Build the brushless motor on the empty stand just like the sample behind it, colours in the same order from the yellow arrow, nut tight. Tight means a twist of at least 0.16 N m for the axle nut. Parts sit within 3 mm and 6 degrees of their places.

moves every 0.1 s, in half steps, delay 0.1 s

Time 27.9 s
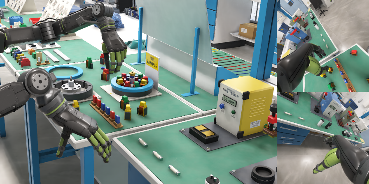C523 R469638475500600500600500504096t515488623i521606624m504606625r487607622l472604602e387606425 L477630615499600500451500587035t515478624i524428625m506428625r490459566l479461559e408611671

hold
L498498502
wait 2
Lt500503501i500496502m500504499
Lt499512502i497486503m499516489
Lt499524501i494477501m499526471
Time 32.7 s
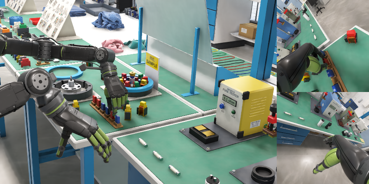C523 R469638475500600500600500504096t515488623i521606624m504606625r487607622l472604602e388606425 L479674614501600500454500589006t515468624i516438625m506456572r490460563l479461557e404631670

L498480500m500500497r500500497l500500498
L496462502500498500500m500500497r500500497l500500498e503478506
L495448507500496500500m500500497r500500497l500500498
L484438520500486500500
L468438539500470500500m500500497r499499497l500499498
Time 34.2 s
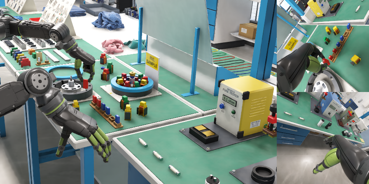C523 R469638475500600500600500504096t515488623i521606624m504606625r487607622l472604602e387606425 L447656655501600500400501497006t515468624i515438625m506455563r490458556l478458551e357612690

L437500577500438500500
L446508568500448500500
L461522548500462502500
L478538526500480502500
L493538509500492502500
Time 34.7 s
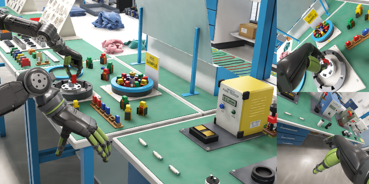C523 R468638475500600500600500504096t515488623i521606624m504606625r487607622l472604602e387606425 L434659672500600499412500452006t515468624i515438625m506455563r490458556l478458551e340603689

L498522502
hold
hold
hold
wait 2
L504498500
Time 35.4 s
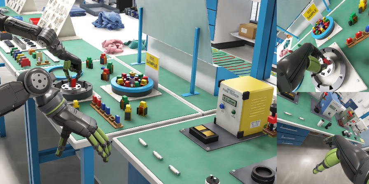C523 R469638475500600500600500504096t515488623i521606624m504606625r487607622l472604602e388606425 L433664673499600499413499451006t515468624i515438625m506455563r490458556l478458551e340603689

hold
hold
hold
L498498504504504498500
L495498507506506497500
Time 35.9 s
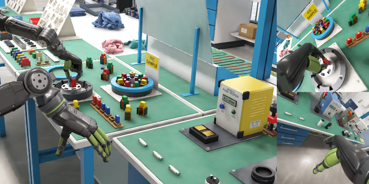C523 R469638475500600500600500504096t515488623i521606624m504606625r487607622l472604602e388606425 L434664673500600500413500451006t515468624i515438625m506455563r490458556l478458551e341603689

L494502505
L498506502
L500512502
L500516500
L500520498
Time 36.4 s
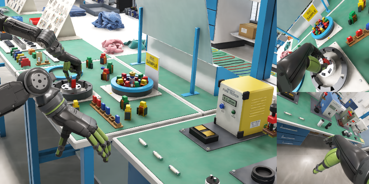C523 R469638475500600500600500504096t515488623i521606624m504606625r487607622l472604602e388606425 L433666674501600502412501453006t515468624i515438625m506455563r490458556l478458551e340602689

L500524498
L502528500498496500500
L502524500498494500500
hold
hold
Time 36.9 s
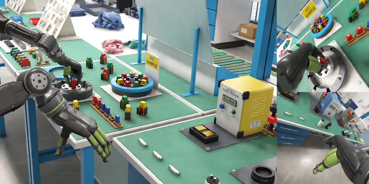C523 R469638475500600500600500504096t515488623i521606624m504606625r487607622l472604602e387606425 L433670674501600501413502451006t515468624i515438625m506455563r490458556l478458551e341604689

hold
L497494506502498500500
L493482513502496500500
L495474511
L498472502
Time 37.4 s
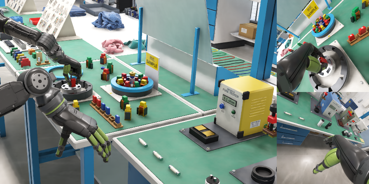C523 R469638475500600500600500504096t515488623i521606624m504606625r487607622l472604602e387606425 L433668675501600502414502449006t515468624i515438625m506455563r490458556l478458551e340603689

L500474498
L500476498
L500486500
hold
hold
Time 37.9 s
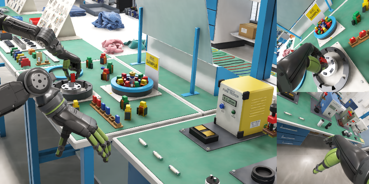C523 R469638475500600500600500504096t515488623i521606624m504606625r487607622l472604602e388606425 L432663675501600502414502449006t515468624i515438625m506455563r490458556l478458551e339602688

hold
L502506496500506500500
L501514494498512498500
L500520496498510498500
L500522498
L502520500
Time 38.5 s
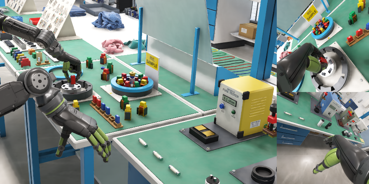C523 R469638475500600500600500504096t515488623i521606624m504606625r487607622l472604602e388606425 L432666674502600501411502454006t515468624i515438625m506455563r490458556l478458551e338601688

L500518500
L500512500
hold
L500500500
L500500500t502489497r500499500
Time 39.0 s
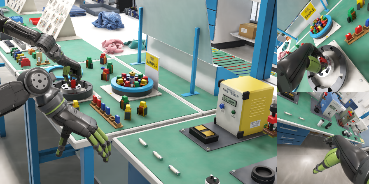C523 R469638475500600500600500504096t515488623i521606624m504606625r487607622l472604602e388606425 L433670674502600501411502454006t515468624i515438625m506455563r490458556l478458551e339602688

hold
hold
hold
Lt501492498i501507498
Lt500497499i500502499
Lt500501500i500499500
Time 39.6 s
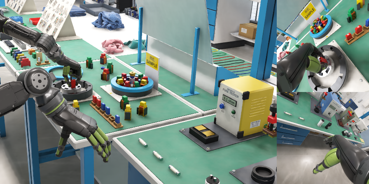C523 R469638475500600500600500504096t515488623i521606624m504606625r487607622l472604602e388606425 L433670674502600501411503454006t516468624i515438625m506455563r490457556l478458551e339602688

Lt500503500i500497500
Lt500504500i500496500
hold
Lt500504500i500499500m500501503r500501502l500501501
Li500499500m500501506r500501504l501503503
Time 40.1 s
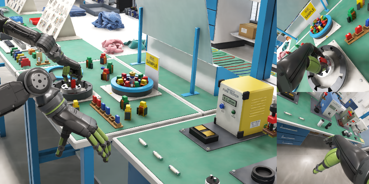C523 R469638475500600500600500504096t515488623i521606624m504606625r487607622l472604602e387606425 L433670674502600501411503454013t515472624i515433625m506455563r490457556l478458551e339602689

Ll500501504
Lm500502505r500501506l500501503
L500498500m500502504l500499504
L500492500m500501504r500501505l501501504
L500486500r500500502l501501504
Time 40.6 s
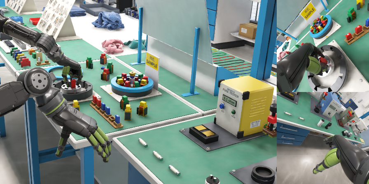C523 R469638475500600500600500504096t515488623i521606624m504606625r487607622l472604602e388606425 L433670674502600501411503454014t515474624i515432625m507458570r490459563l478460555e339602689

L500480502498500502500r500500502
L502476502494500505500m500499501r500500501
L502482502496500504500m500499501
hold
Lm500499501
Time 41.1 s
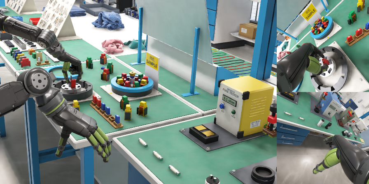C523 R469638475500600500600500504096t515488623i521606624m504606625r487607622l472604602e388606425 L433666675500600499411500454015t515474624i515432625m507457573r490460566l479461559e339602688

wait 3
Lt500496500i500503500
hold
Lt500496500
Lt500496500i500503500
Li500503500
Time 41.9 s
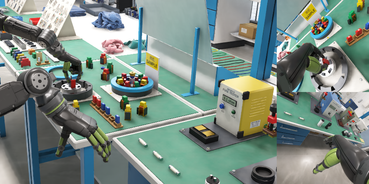C523 R469638475500600500600500504096t515488623i521606624m504606625r487607622l472604602e388606425 L433666675500600499411499454010t515471624i515435625m507457574r490460566l479461559e339602688

Lt500497500i500503500
Lt500501500i500499500
Lt500496499i500503499
Lt500492498i501507498m500500497r500500497l500499498
Lt501489497i502510497l501500497
Lm500500497r500500497
Li501510497m500500497r500500497l501500498
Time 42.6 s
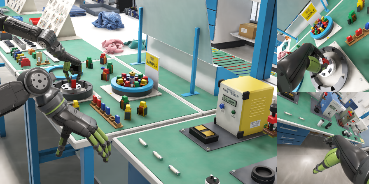C523 R469638475500600500600500504096t515488623i521606624m504606625r487607622l472604602e388606425 L433666675500600499411499454006t515468624i516437625m507456572r490460564l479461558e339602688

Lm500500497r500500497l500500498
Lm500500497l500500498
Lm500500497r500500497l500500498
L500496498
L500494498m500500497r500499497l500499498e498504500
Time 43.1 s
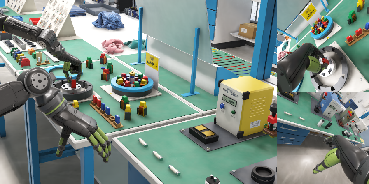C523 R469638475500600500600500504096t515488623i521606624m504606625r487607622l472604602e388606425 L433666675500600499411499454006t515468624i515437625m507456567r490460560l479461554e339602688

L500490498e498508500
L503490492
L505492487m500499498r499499498l500499499
L505498487
L505498491
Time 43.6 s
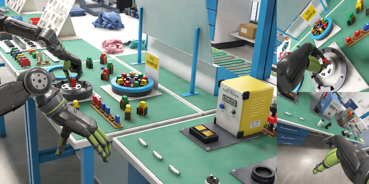C523 R469638475500600500600500504096t515488623i521606624m504606625r487607622l472604602e388606425 L433664673500600499411500455006t515468624i515437625m507456564r490459557l479460552e339603689

hold
Lr500498499l500499499
hold
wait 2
L500504500
L498508500502500498500
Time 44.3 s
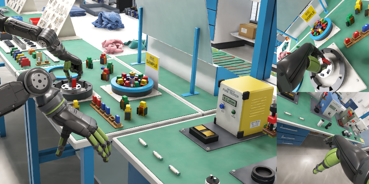C523 R469638475500600500600500504096t515488623i521606624m504606625r487607622l472604602e388606425 L434664672500600499411500455006t515468624i515437625m507455563r490457555l478458551e340604689

L498512500
L500516500
L500520500500498500500
L500522500
L502520500500496500500
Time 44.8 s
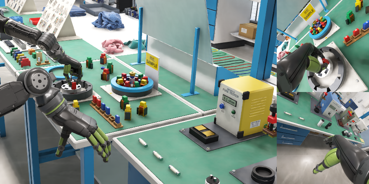C523 R469638475500600500600500504096t515488623i521606624m504606625r487607622l472604602e388606425 L434669672501600500411501454006t515468624i515437625m507455563r490457555l478458551e341604689

L502516500500494500500
L500508500
L500502500
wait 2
Lt501495499i501505499
Lt500501500i500501500
Lt500502500i500498500
Lt500503500i500497500
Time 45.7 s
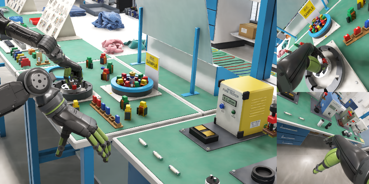C523 R469638475500600500600500504096t515488623i521606624m504606625r487607622l472604602e388606425 L434672672501600500413501451008t515469624i515437625m507455563r490457555l478458551e342605689

hold
hold
Lt500503500m500501504r500501502l500501501
Li500499500m500502507r500502506l501502505
L500498500m500502508r500502504l500502504
L500494500m499500505r500502507l501502506
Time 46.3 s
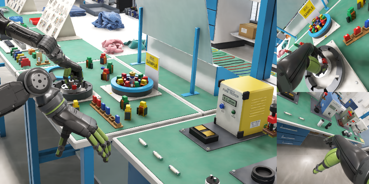C523 R469638475500600500600500504096t515488623i521606624m504606625r487607622l472604602e388606425 L434672672501600500413501451012t515473624i515434625m507457566r490458557l478459552e342605689

L500490502t500501500m499499503r500501506
L500484502l501500504
L502472498500502500500m500500502
L505458491500504500500i500500501m500500502l500500501
L518458478500514500500
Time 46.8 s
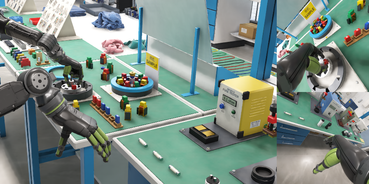C523 R469638475500600500600500504096t515488623i521606624m504606625r487607622l472604602e388606425 L434668672501600500412501452014t515474624i515433625m506457572r490460565l479461559e341604689

L534470456500530500500
L552486437500544502500
L563498423500554502500
L566504417500558502500
L568504415500558500500
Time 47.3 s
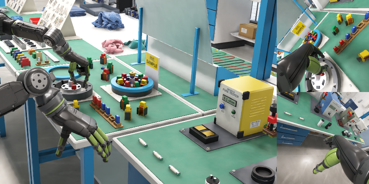C523 R469638475500600500600500504096t515488623i521606624m504606625r487607622l472604602e388606425 L444662659500600500402500481014t515474624i516432626m506457574r490460566l478461559e351610690

L568504415500558500500e588530493
L566504413500558500500e595528485
L566504413498558500500
L566506413498560500500
L566504415500560500500
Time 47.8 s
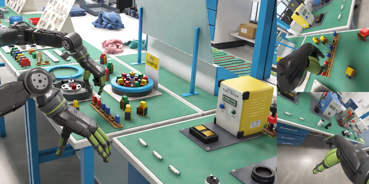C523 R469638475500600500600500504096t515488623i521606624m504606625r487607622l472604602e388606425 L462663635499600500407499535014t515474624i516432626m506457574r490460566l478461559e376619687

L566504413500560500500
L564504415498558500500
L564504417498556498500
L551512431500548498500
L535522450500534498500
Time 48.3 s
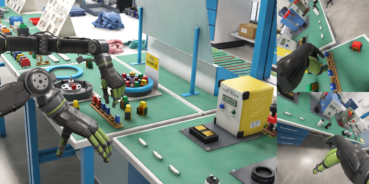C523 R469638475500600500600500504096t515488623i521606624m504606625r487607622l472604602e388606425 L479665612498600500439499579014t515474624i516432626m506457574r490460566l478461559e403626672

L518522474500518498500
L505512491500508500500
hold
hold
hold
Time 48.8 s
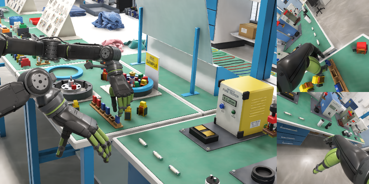C523 R469638475500600500600500504096t515488623i521606624m504606625r487607622l472604602e387606425 L484669604498600500454499589014t515474624i516432626m506457574r490460566l478461559e411628664

hold
hold
L496498504
hold
L496498502
hold
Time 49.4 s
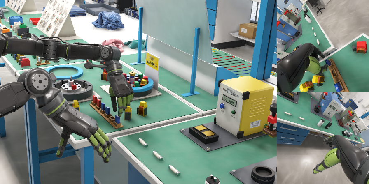C523 R469638475500600500600500504096t515488623i521606624m504606625r487607622l472604602e387606425 L484669604499600500453499589014t515474624i516432626m506457574r490460566l478461559e411628665

hold
L500508502500500498500t500501500i499499499
L502518502500500496500
L500522500m500500501
L498520500e498504500
L498512500
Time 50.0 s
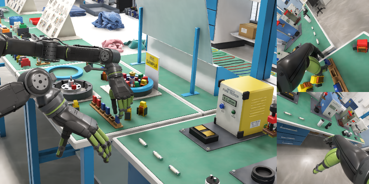C523 R469638475500600500600500504096t515488623i521606624m504606625r487607622l472604602e387606425 L485672604500600500453500589015t515475624i515432625m506457574r490460566l478461559e411630664

L498502502
hold
hold
Lt500496500i500504500
hold
Lt500496500
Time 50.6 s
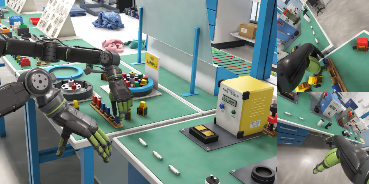C523 R469638475500600500600500504096t515488623i521606624m504606625r487607622l472604602e387606425 L485674604500600500453500588013t515473624i515433625m506457574r490460566l478461559e410630665

Lt500497500i500504500
Lt500497500i500504500
Lt500497500
Lt500501500i500501500
Lt500497499i500504499m500500499
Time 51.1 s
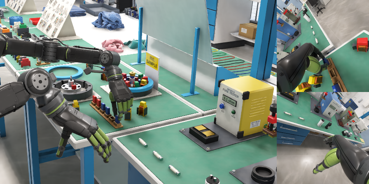C523 R469638475500600500600500504096t515488623i521606624m504606625r487607622l472604602e387606425 L485674604500600500453500588008t515470624i515437625m506457574r490460566l478461559e410630665

Lt500492498i501508498m500500497r500500497l501499498
Lt501489497i502510497
Lm500500497r500500497l501499497
Lt501489497i501510497m500500497r500500497
Li501510497m500500497l500500498
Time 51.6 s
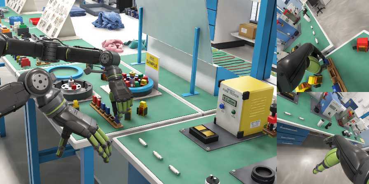C523 R469638475500600500600500504096t515488623i521606624m504606625r487607622l472604602e387606425 L485674604500600500453500588006t515469624i516438625m506457571r490460563l479460557e410630665

Lm500500497r500500497l500500498
Lm500500497r500500497l500500498
L498490502
L498478502m500500497r500499497l500499498
L496462504
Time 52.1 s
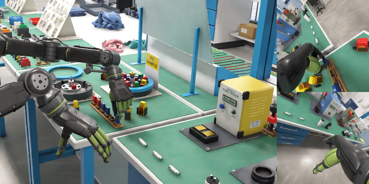C523 R469638475500600500600500504096t515488623i521606624m504606625r487607622l472604602e387606425 L485673604500600500453500588006t515469624i515439625m506457567r490460559l479460554e411630665

L493452507500496500500m500500497l500499498
L480446522500488500500
L465448548500476500500t502489497m500499498r500499499
L450456567500464500500
L441464578500458500500
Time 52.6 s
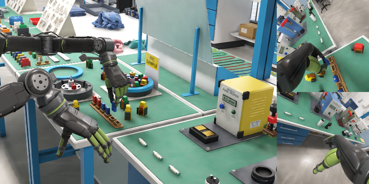C523 R469638475500600500600500504096t515488623i521606624m504606625r487607622l472604602e387606425 L480661612501600500442500582006t515469624i515438625m507456563r490458557l478459551e406625670

L438472583500456500500e409474559
L438478583498456500500e407472551
L438480583498456500500
L436482583500454500500
L436482585500454500500
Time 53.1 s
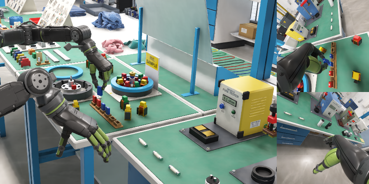C523 R469638475500600500600500504096t515488623i521606624m504606625r487607622l472604602e387606425 L464654634501600500414501551007t516469624i515438625m507456563r490458556l478459551e382618685

L436482585500454500500
L436482585500454500500
L436484583498454502500
L436482585498454502500
L436482585500454500500
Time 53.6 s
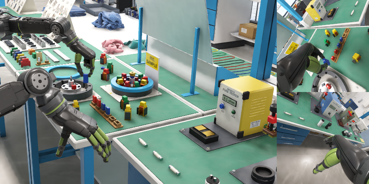C523 R469638475500600500600500504096t515488623i521606624m504606625r487607622l472604602e388606425 L448650657501600499400501510007t516469624i515438625m507456563r490458556l478459551e355610690

L434484585500454500500
L436484585500454502500
L440488582502456502500
L445500576504460502500e444480481
L458526560502468502500e460488486
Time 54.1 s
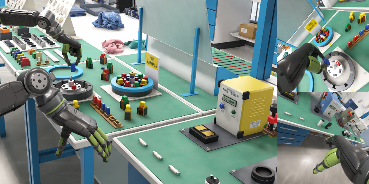C523 R469638475500600500600500504096t515488623i521606624m504606625r487607622l472604602e388606425 L431647680501600500405501468007t516469624i515438625m507456563r490458556l478459551e334600687

L470556543502476500500e477490490
L483572528502486500500e494496497
L493564513
L500540504
L500518500
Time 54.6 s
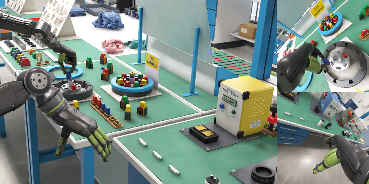C523 R469638475500600500600500504096t515488623i521606624m504606625r487607622l472604602e388606425 L426662688501600501411501454007t516469624i515438625m507456563r490458556l478459551e328598685

hold
hold
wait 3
L502500498500498500500
hold
hold
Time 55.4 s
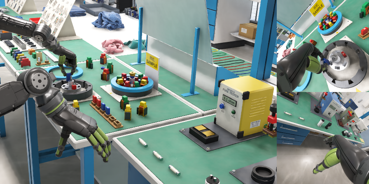C523 R469638475500600500600500504096t515488623i521606624m504606625r487607622l472604602e387606425 L426663688501600501412501453007t516469624i515438625m507456563r490458556l478459551e329598685

hold
L502502496498502500500
L503506494498504500500
L502508496
L500508500
L500512500
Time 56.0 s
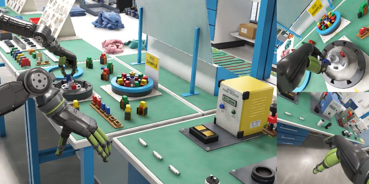C523 R469638475500600500600500504096t515488623i521606624m504606625r487607622l472604602e387606425 L426664687501600500411501455007t516469624i515438625m507456563r490458556l478459551e329599685

L500516500
L500520500
L500522500t500489497m500499500r499499499
L500520498500498500500
L500514500500496500500
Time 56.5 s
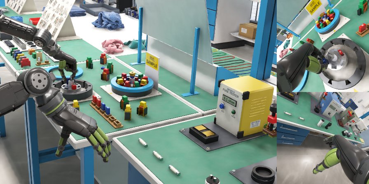C523 R469638475500600500600500504096t515488623i521606624m504606625r487607622l472604602e387606425 L426669687501600500411501455007t516469624i515438625m507455563r490458556l478459551e330599686

L500508500
L500502500500498500500
hold
hold
hold
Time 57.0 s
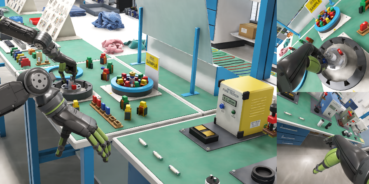C523 R469638475500600500600500504096t515488623i521606624m504606625r487607622l472604602e387606425 L426671687501600500412501453007t515468624i515438625m507455563r490457556l478459551e331599686

hold
Lt501495499i501505499
Lt501500500i500501500
Lt500502500i500498500
Lt500504500i500496500
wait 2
Li500498500m500501505r500502504l500501502
Lt500501500m500502507r500501504l501502505
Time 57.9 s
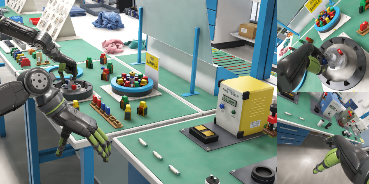C523 R469638475500600500600500504096t515488623i521606624m504606625r487607622l472604602e387606425 L426671687501600500412501453013t515473624i515434625m507455563r490457556l478459551e331599686

Lm500502507r500502507l500501504
L500494500t500501500m500499504
L500488498m500499503r500500504l500500502
L500482498m500500502r500500502
L502472498500502500500m499500502r500500502
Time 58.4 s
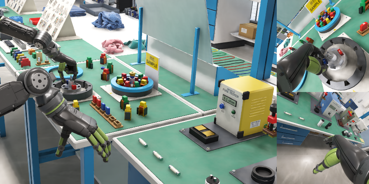C523 R469638475500600500600500504096t515488623i521606624m504606625r487607622l472604602e387606425 L426670687501600500412501453014t515473624i516432625m507456571r490460563l478460556e331599686

L504454496500504500500m499500502r500500502l501500502
L514440481500512500500
L532432461500528500500r500500501
L548448441498542500500m500500501l500500501
L557476428498550500500l500501501
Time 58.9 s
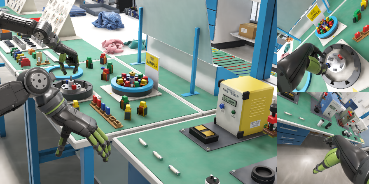C523 R468638475500600500600500504096t515488623i521606624m504606625r487607622l472604602e387606425 L429658683501600500407501463014t515474624i516432625m506456573r490459566l479460559e331599686

L563500421498556500500
L565514421500558500500
L565516421500558500500
L566514419502558502500
L568514417502560502500
